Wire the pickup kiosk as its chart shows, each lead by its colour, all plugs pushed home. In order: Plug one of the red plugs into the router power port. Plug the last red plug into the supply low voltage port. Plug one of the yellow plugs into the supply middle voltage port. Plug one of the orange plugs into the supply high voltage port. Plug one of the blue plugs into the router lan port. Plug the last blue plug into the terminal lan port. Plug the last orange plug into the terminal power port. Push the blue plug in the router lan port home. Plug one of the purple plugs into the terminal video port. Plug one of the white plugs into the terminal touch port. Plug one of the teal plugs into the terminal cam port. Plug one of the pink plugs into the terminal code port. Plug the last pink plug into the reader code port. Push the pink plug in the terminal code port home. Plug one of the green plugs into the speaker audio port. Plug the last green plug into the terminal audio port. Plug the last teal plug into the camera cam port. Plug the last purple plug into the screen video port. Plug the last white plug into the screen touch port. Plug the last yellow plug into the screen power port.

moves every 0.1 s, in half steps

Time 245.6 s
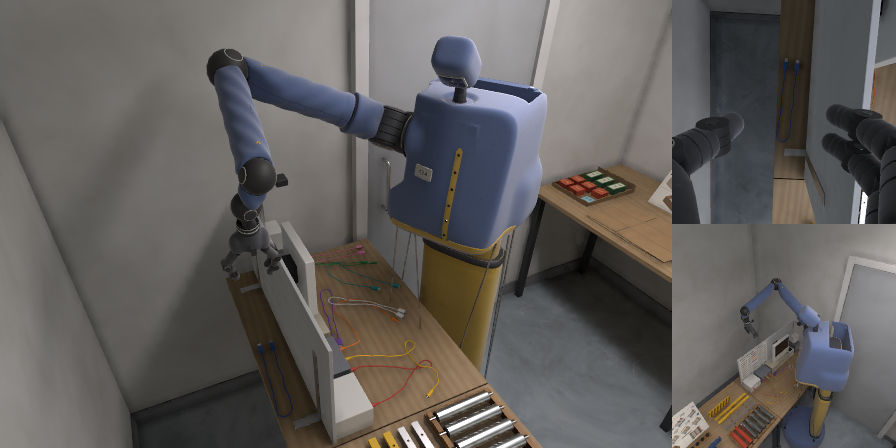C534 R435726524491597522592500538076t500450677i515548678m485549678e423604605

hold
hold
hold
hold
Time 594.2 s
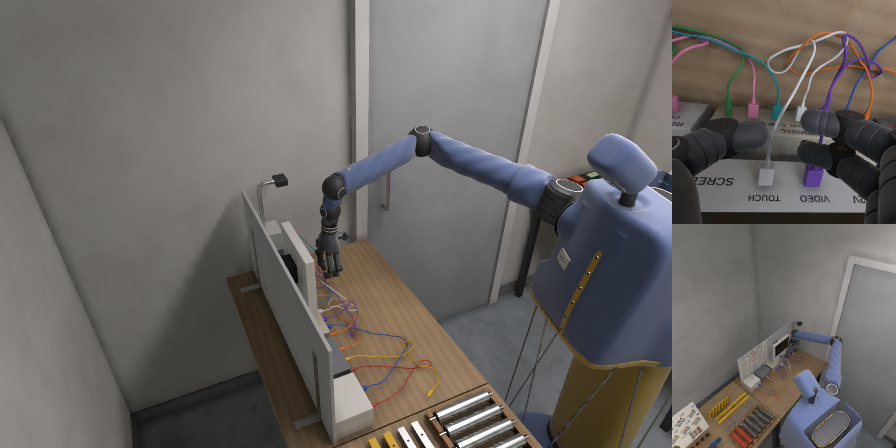C534 R487805615491599487546492411025t500476659i515523660m485523660e584701687

R620508491500490497500e555514553
R611516456500488497500e532512530
R592520421503486497500e499506499
R578522401503486497500e477508481
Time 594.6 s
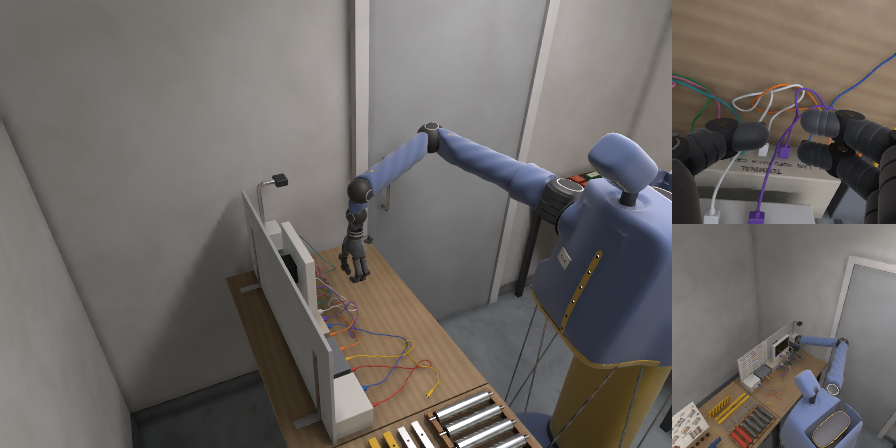C534 R508807610492599486552493415025t500476659i515523660m485523660e591702694

R569522392501486496500e462508468
R571522394500486497500e460508463
R569522395501486499500e457508461
R569522395501484499500e453508454
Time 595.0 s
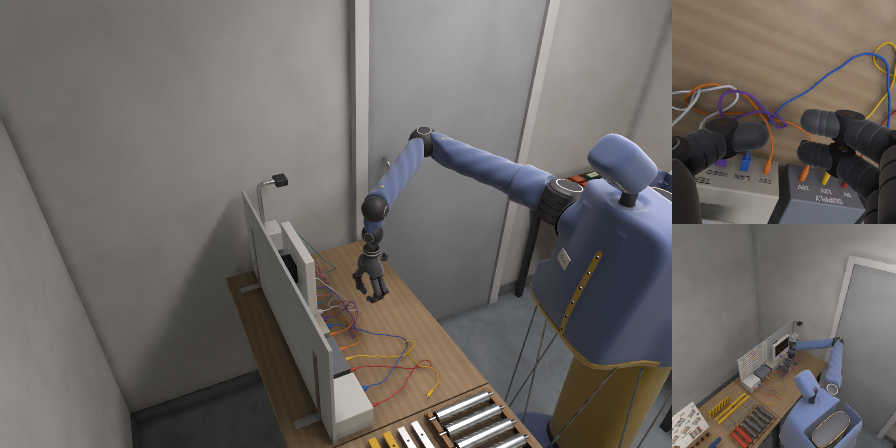C534 R524813585494599488561494421025t500476659i515523660m485523660e583703686

R568522394501484499500e448510447
R568522394501484499500e447512443
R566522395500486500500e448514438
R566522395500486500500e446514429
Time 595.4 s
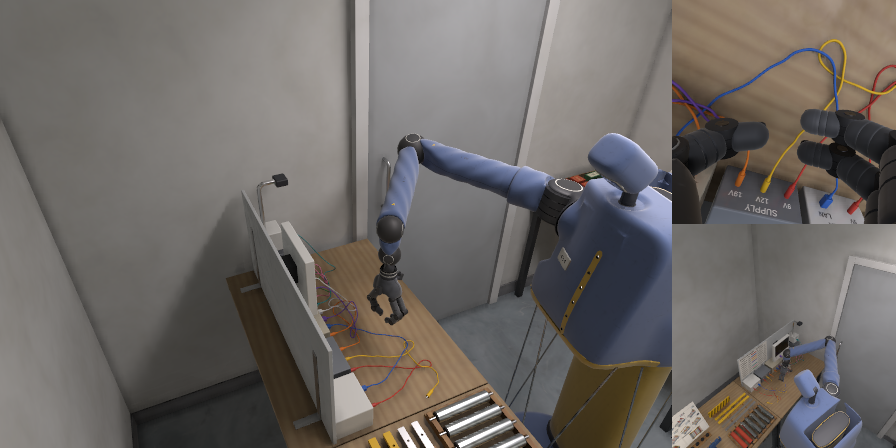C534 R538819562496599489570495428025t500476659i515523660m485523660e570705672

R568522397501484499500e444516424
R569522395501484499500e443514412
R568520394500486500500
R568522394500488500500
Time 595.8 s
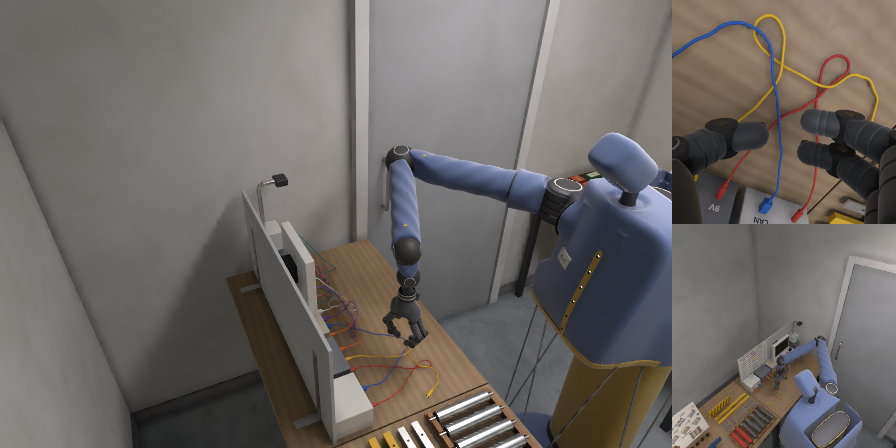C534 R552824539497599489577495437025t500476659i515523660m485523660e557707651

R568524394501488499500e450524394
R566522395500488500500e456518391
R562520403500490500500
R557516411500494500500
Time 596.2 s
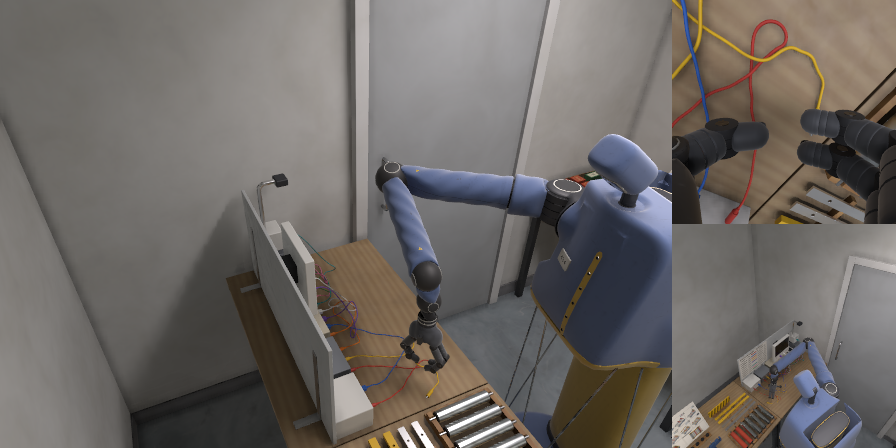C534 R566829517498599490582496443025t500476659i515523660m485523660e547711626

R544512434500496500500
R528508461
R513502482499498499500
hold
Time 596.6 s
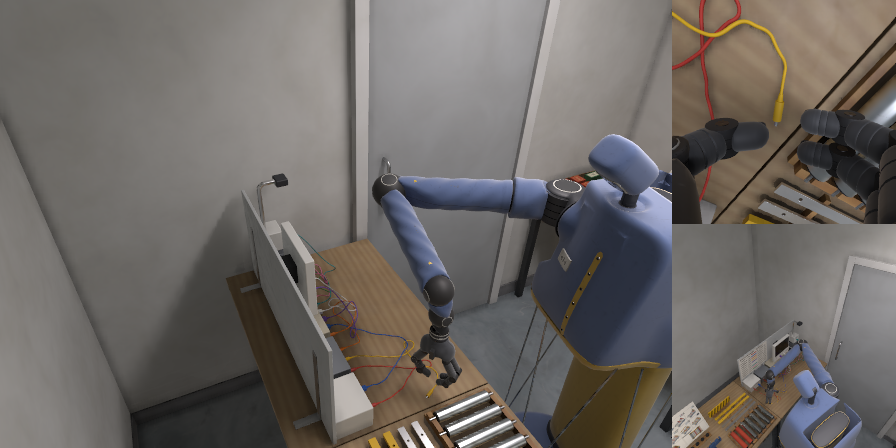C534 R572831508499600490583496445025t500476659i515523660m485523660e544714614

hold
hold
R501510499t500502500i500498500m500498500
R500524497t500503499m500498499
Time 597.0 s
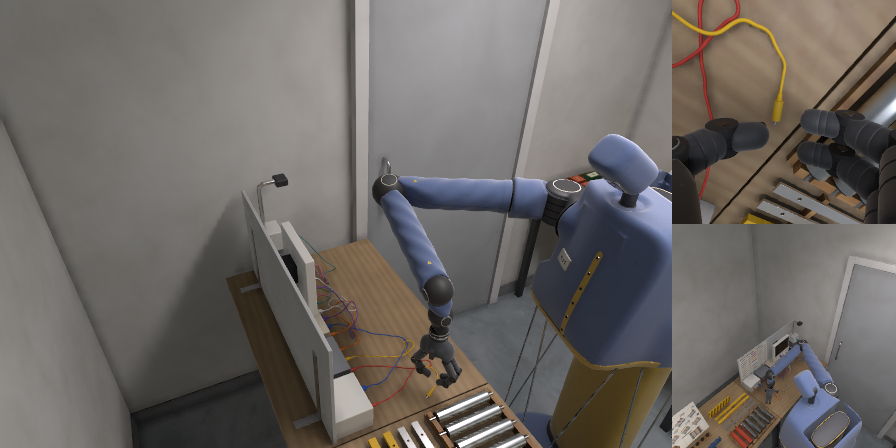C534 R572832507499599490583495445024t500476659i515522660m485522660e544715615

R500544497t500502500m500498500e501532499
R500556497500500503500t500503499i500498499m500498499e500536497
R499562499t500499500i500500501m500501500
R500556500t500501499i500498499m500498499
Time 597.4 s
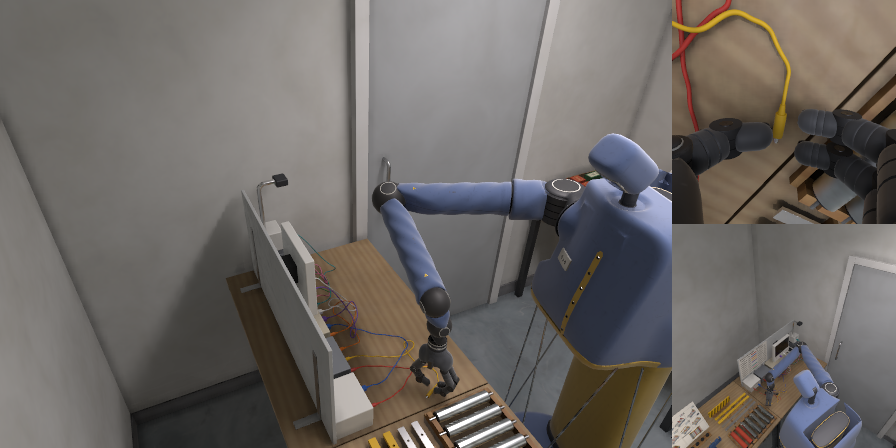C534 R572842507499600490584496445019t500479658i515520659m485520659e544723613

R501540499t500499501i500500501m500500501
R501522499
R503510500
hold
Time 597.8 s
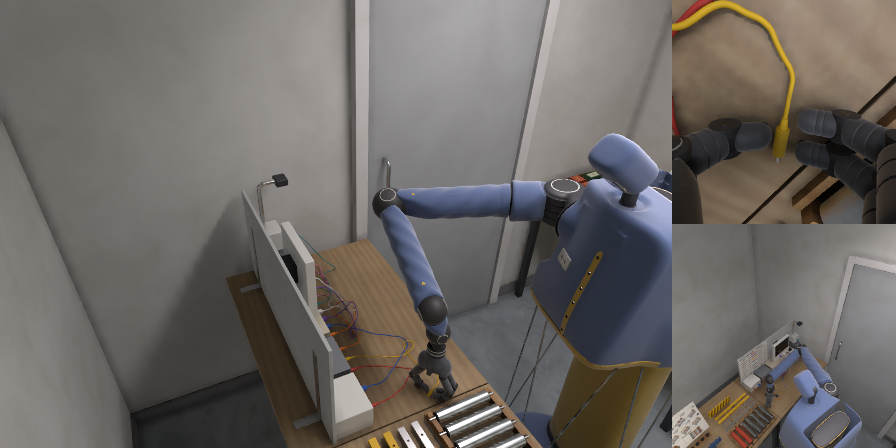C534 R572850507498599490584496445020t500478658i515520659m485521660e544727613

hold
R504502501t500505501i500496501m500495500
R506502503
Ri500496501m500495500
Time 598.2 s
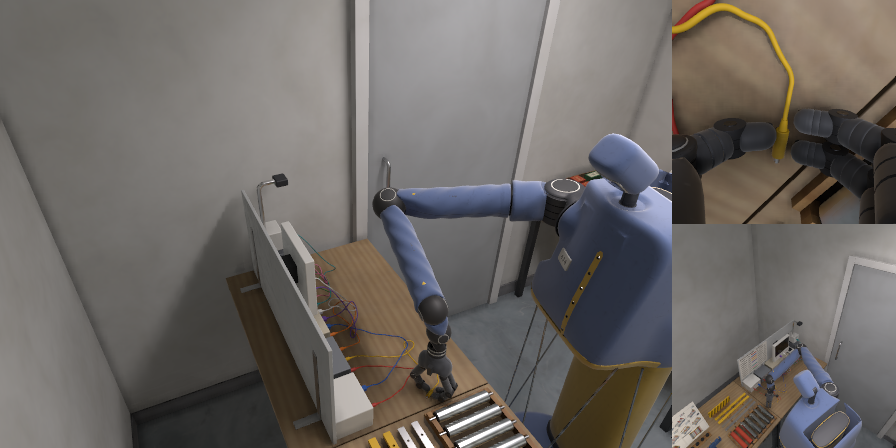C534 R572850507498599490583496445012t500482658i515517659m485517660e544727613

Rt500503500i500496501m500495500
Rt500503500i500496501m500495500
Rt500503500i500496501m500495500
Rt500498501i500496501m500499500
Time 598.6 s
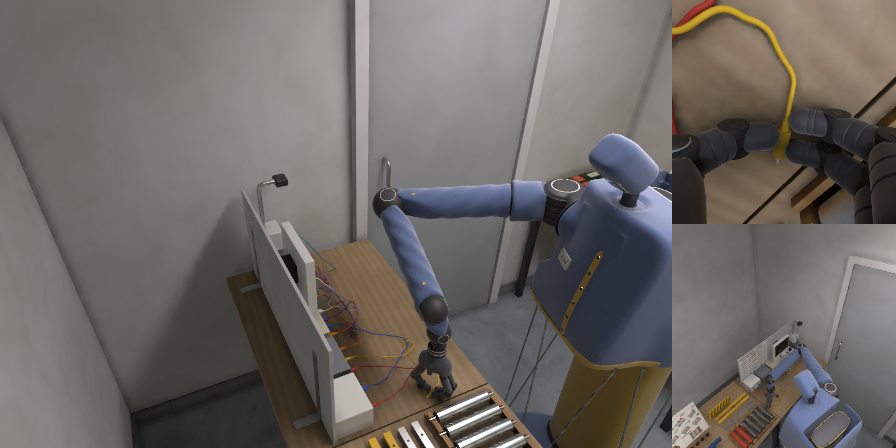C534 R572850507498599490583496445005t500485659i515513660m485512661e544727613

R501502501t500498500i500496500
R501502501t500503498i500498499m500496498
hold
hold
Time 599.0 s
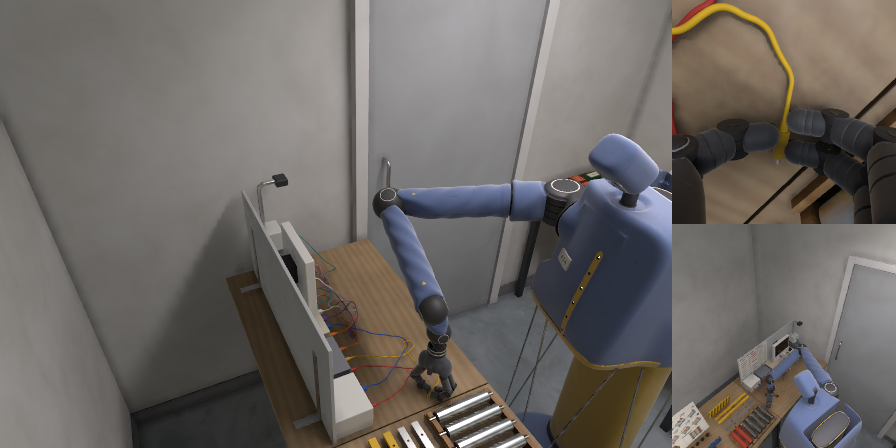C534 R572850508498599490583496445005t500484658i515511659m485511660e544728613

Rt500504499
hold
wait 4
Rt500502499i500499500m500498498
R503502500t500499500i500503501m500502499
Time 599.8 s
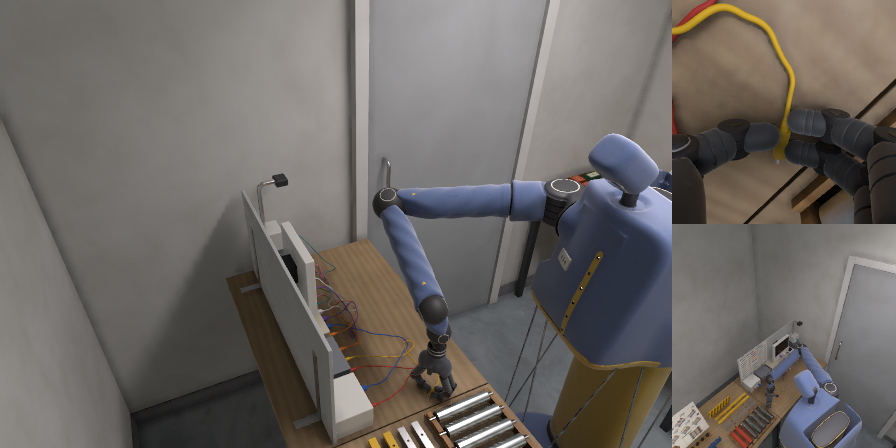C534 R572850508498599490584496445004t500485658i515512659m485511660e544728613

Rt500496501i500506501m500506500
Rt500495501i500507501m500507500
Rt500494501i500507502
R501502499t500494502i500507502
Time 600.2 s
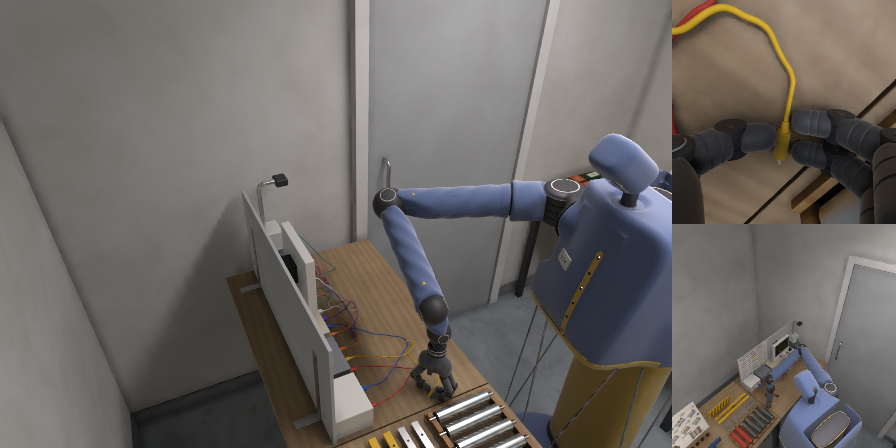C534 R572850508498599490584496445013t500482657i515516658m485518660e544728613

Ri500506503
Ri500506503
hold
Rt500496503i500505504
Rt500502502i500500503m500496500
Rt500504501i500498502m500495500
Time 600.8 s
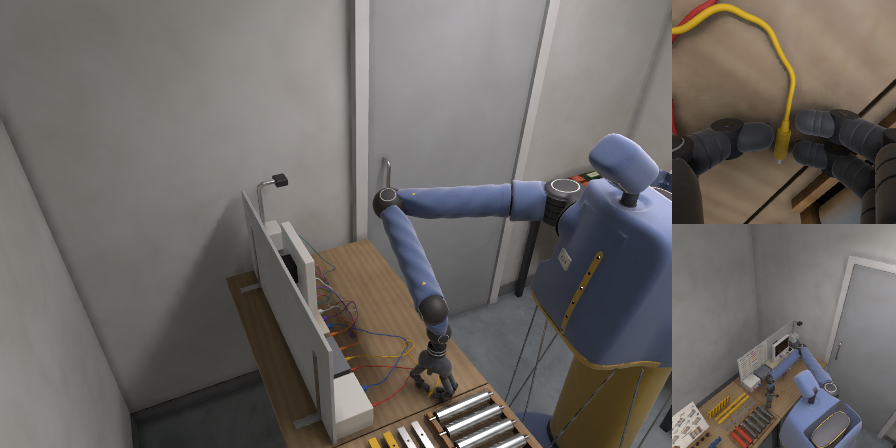C534 R572850508498599490584496445015t500481658i515518659m485517660e544728613

Ri500496501
Rt500504500i500496501m500495500
Ri500496501m500495500
Rt500503501i500497501m500495500
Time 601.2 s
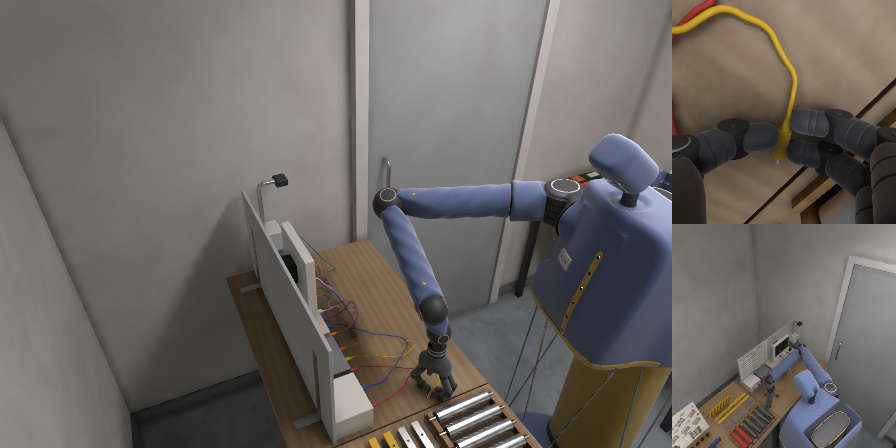C534 R572850508498599490583496445006t500485658i515514659m485512660e544728613

Rt500497501i500496501m500501500
hold
Rt500502499i500499500m500496498
Rt500510496i500495498m500490496
